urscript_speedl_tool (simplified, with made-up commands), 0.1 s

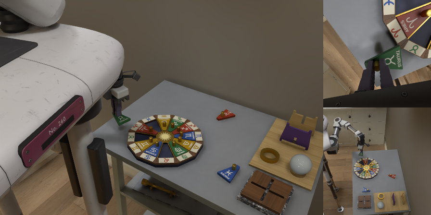R -163 655 923, 0 100 0, 64 0 -77, 11. Base. Camera 1609, 0 57 82, 100 -1 0

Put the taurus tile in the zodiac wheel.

speedl(in_tool([0.049, 0.090, -0.017, 0.03, 0.01, 1.59]), a=5)
rq_move(254)
set_base([0.000, 0.000, 0.00])
